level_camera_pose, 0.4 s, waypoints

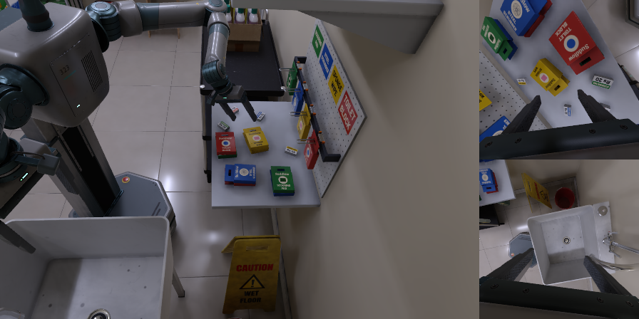R -349 568 286, 0 100 0, -29 0 -96, 128. L 75 866 921, 49 87 4, -81 43 41, 94. Base. Camera 974, 5 78 62, 100 -7 0
R413642322500600500471500404128 L519717480549587504419543541094 B500500500

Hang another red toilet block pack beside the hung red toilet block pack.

L503720458506600501400506496094
